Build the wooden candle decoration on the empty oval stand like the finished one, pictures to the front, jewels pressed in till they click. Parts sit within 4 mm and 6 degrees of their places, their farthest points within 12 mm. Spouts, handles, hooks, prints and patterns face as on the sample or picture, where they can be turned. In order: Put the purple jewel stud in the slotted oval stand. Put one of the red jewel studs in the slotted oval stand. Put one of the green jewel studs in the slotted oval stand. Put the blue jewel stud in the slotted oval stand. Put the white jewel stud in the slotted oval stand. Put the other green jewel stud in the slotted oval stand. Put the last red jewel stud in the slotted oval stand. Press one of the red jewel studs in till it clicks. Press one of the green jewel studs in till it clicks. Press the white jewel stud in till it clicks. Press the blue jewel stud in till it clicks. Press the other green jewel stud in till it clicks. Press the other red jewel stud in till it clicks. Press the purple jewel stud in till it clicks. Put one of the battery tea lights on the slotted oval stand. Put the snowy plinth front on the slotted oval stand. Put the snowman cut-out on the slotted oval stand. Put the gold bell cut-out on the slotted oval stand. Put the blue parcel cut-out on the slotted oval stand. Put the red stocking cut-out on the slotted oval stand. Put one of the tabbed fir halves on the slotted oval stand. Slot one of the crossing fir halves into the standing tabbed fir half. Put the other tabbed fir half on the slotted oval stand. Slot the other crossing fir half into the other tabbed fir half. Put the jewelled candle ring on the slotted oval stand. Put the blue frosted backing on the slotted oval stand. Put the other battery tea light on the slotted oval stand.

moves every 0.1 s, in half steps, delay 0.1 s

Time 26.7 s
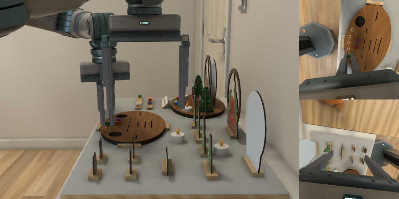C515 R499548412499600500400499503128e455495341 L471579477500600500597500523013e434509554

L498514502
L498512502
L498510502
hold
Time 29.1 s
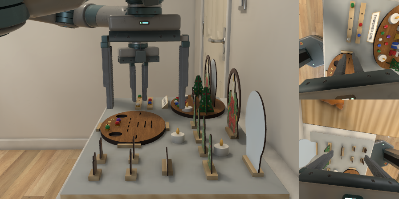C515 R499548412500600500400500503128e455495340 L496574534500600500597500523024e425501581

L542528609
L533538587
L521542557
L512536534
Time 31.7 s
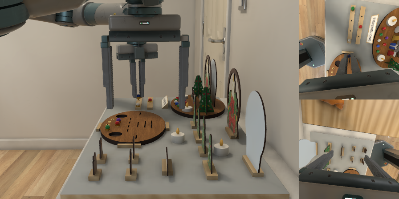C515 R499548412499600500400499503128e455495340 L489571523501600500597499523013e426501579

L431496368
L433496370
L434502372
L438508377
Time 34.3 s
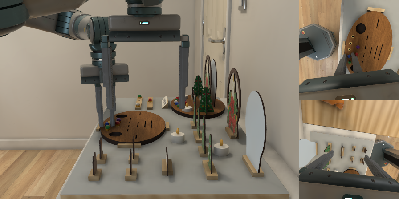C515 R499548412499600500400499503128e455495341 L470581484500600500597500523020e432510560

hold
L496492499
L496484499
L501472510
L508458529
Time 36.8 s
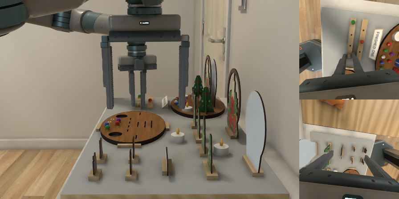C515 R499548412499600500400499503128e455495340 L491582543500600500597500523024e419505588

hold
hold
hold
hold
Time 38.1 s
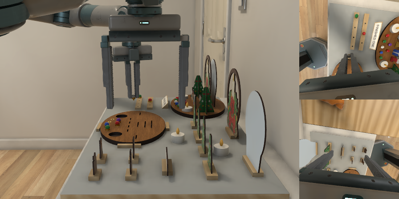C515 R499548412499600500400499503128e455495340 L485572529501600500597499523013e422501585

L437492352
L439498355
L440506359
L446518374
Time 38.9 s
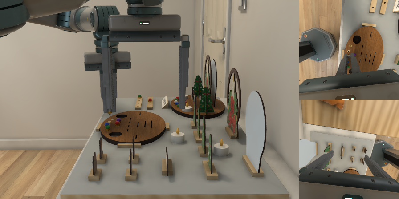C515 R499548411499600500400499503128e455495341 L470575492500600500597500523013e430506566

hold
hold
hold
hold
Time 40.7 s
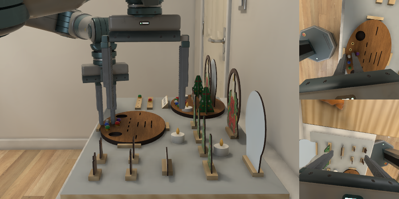C515 R499548412499600500400499503128e455495341 L470582490500600500597500523019e430510565

L498492502
L498480502
L502466516500500500505
L508452543e494480527
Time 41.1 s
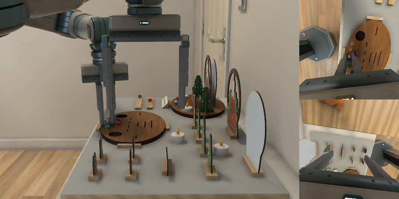C515 R499548412500600500400500503128e455495341 L470580490501600500597499523019e430509566

L518452579
L525460612
L532474637
L536486650
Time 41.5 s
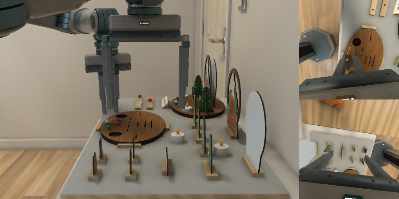C515 R499548412499600500400499503128e455495341 L473574501501600500597499523024e426505576

L538494656
L537498658
L537500658
L537500658
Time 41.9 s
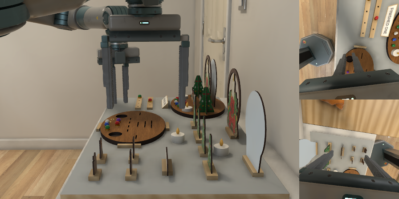C515 R499548412500600500400500503128e455495340 L479573525500600500597500523024e419503588

L537500658
L537500658
L538504656
L536508654
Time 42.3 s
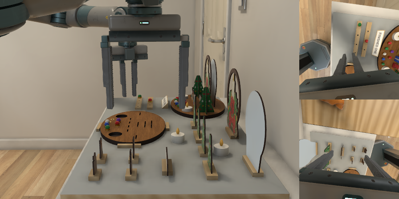C515 R499548412500600500400500503128e455495340 L485574548500600500597500523024e413501597

L534518642
L528532623
L520540591
L510544558
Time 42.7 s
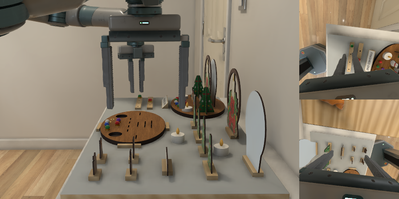C515 R499548412500600500400500503128e455495340 L490577569500600499597500523024e410502599

L504534531
L500522512
L497510504
hold
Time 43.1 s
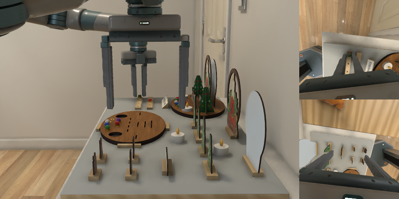C515 R499548412500600500400499503128e455495340 L491582575500600500597500523024e410504599

L498500502500498500500
hold
hold
hold
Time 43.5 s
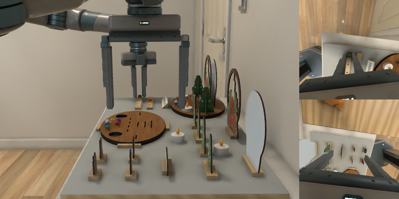C515 R499548412499600500400499503128e455495340 L491582575500600500597500524024e410504599

L498498500500500500476
hold
hold
hold
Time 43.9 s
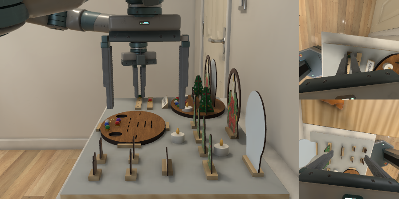C515 R499548412499600500400499503128e455495340 L492582575500600500597500524013e410504599

L496492499
L496484499
L495468495
L494452487
L487444460
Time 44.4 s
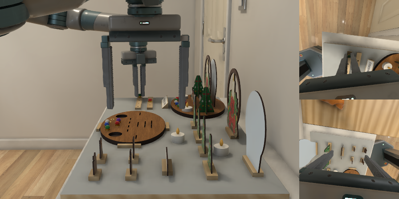C515 R499548412499600500400499503128e455495340 L491580574500600500597500524013e410502600

L478444426500496500500
L468454391500494500500
L461468368500490500500
L457482353500490500500
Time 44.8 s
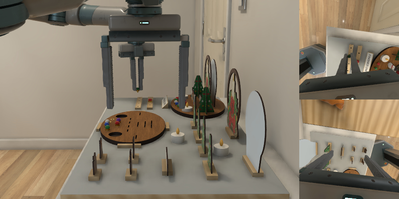C515 R499548412499600500400499503128e455495340 L489572563501600501597499525013e411499599

L456490349498490500500
L454494347498490502500
L454496347498490502500
L454496347498490502500
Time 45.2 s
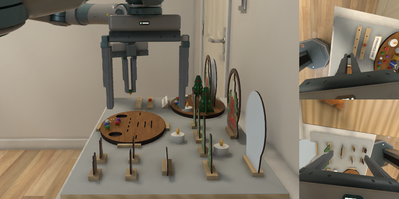C515 R499548412499600500400499503128e455495340 L482571540501600500595499531013e416501593

L454496347500490500500
L454498347500490500500
L456502349500490500500
L460512361498490500500
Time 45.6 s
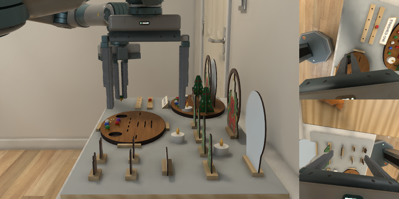C515 R499548412499600500400499503128e455495340 L476571517500600501593499536013e424503582

L464526380498492500500
L472536409
L480538441
L490532470
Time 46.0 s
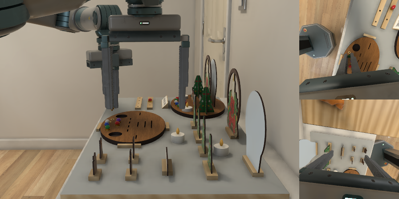C515 R499548412499600500400499503128e455495341 L471575499500600500592500540013e428507572

hold
hold
hold
hold
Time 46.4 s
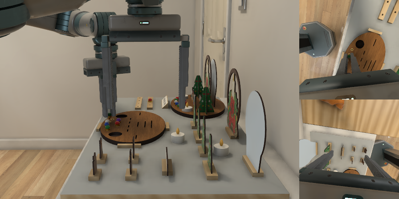C515 R499548412500600500400500503128e455495341 L470578497500600500592500540013e428509571

hold
L496502499
L496508499
L496512499
L498514500
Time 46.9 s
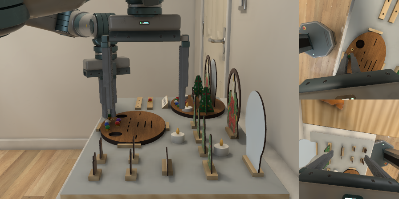C515 R499548412499600500400499503128e455495341 L470579496500600500592500540013e428509570

L498514502
L498514502
hold
hold
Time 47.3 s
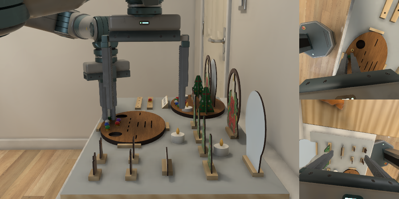C515 R499548412500600500400500503128e455495341 L470581497500600500592500540013e427511570

hold
hold
L498502502500500500510
L498502502500500500506
L498498500
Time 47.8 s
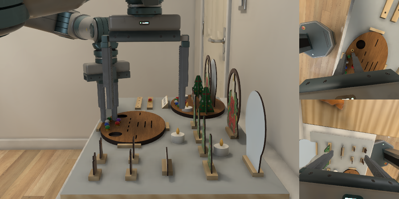C515 R499548412499600500400499503128e455495341 L470582497500600500592500540023e427511570

L498486500
L499474504500500500505
L509460525
L521450551500502500500
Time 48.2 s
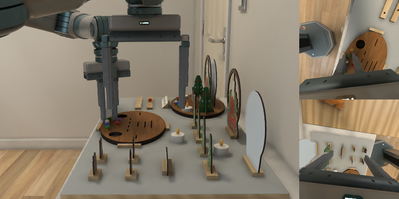C515 R499548412499600500400499503128e455495341 L471579497500600500592500540024e428509571

L539452586500506500500
L554462612500510500500
L561476629500512500500
L567486636500512500500
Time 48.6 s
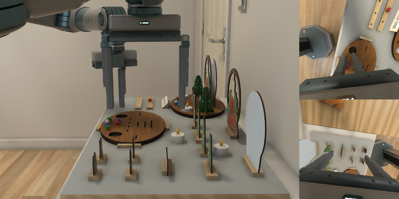C515 R499548412500600500400500503128e455495341 L478573511500600500593500536024e425504578

L566492640500512500500
L568494640500512498500
L568496642500512498500
L568498640500512498500
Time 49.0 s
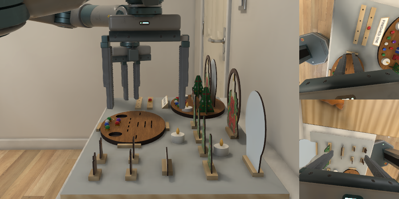C515 R499548412500600500400500503128e455495340 L488572532500600500595500530024e422501585

L565506636500512498500
L562514627500512498500
L550532608
L539544586
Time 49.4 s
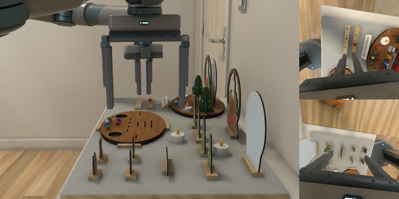C515 R499548412500600500400500503128e455495340 L498574552500600499597500524024e421500587

L523550554
L510546530
L503530510
hold
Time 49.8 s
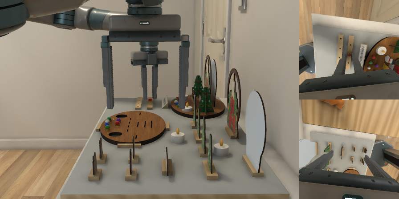C515 R499548412500600500400500503128e455495340 L502581558500600499597500523024e421503586

hold
hold
hold
L498498502500500500476
hold
